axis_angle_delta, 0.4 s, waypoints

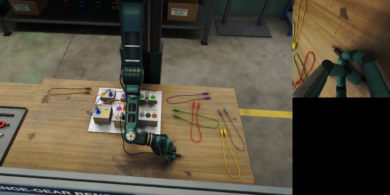R 419 228 854, -1 64 -77, 2 -77 -64, 17, tips 0 30 106, 9 5 149, -8 5 149. Base. Camera 917 158 1866, -63 -8 -77, -13 99 0

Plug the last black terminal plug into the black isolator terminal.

position: 0.0 0.0 1.9; rotation: -0.71 0.71 0.00 0.4; gripper: 0.2; thumb: 0.0 -0.1 -0.2; index: -0.5 -0.3 -0.3; middle: 0.4 -0.2 -0.2
base: 0.0 0.0 0.0
